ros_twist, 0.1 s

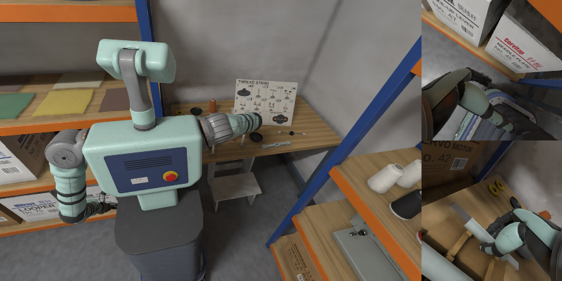R 436 -208 792, 1 0 -100, 100 2 1, 17, tips 13 22 105, 18 52 106, 4 53 105. L 195 262 505, 6 -90 -43, -42 -42 81, 81, tips 13 10 103, 18 -89 104, 3 -89 105. Base. Camera -459 -76 1657, 68 -19 -70, -21 -98 6

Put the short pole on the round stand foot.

right_twist: {linear: {x: 0.000, y: 0.000, z: 0.000}, angular: {x: 0.00, y: 0.00, z: 0.00}}
right_gripper: {position: 0.002}
right_thumb: {thumb_x: -0.001, thumb_y: 0.048, thumb_z: -0.007}
right_index: {index_x: 0.001, index_y: -0.047, index_z: 0.001}
right_middle: {middle_x: 0.000, middle_y: 0.032, middle_z: -0.008}
left_twist: {linear: {x: 0.000, y: 0.000, z: 0.000}, angular: {x: 0.00, y: 0.00, z: 0.00}}
left_gripper: {position: 0.081}
left_thumb: {thumb_x: 0.000, thumb_y: 0.000, thumb_z: 0.000}
left_index: {index_x: 0.000, index_y: 0.000, index_z: 0.000}
left_middle: {middle_x: 0.000, middle_y: 0.000, middle_z: 0.000}
cmd_vel: {linear: {x: 0.000, y: 0.000}, angular: {z: 0.00}}
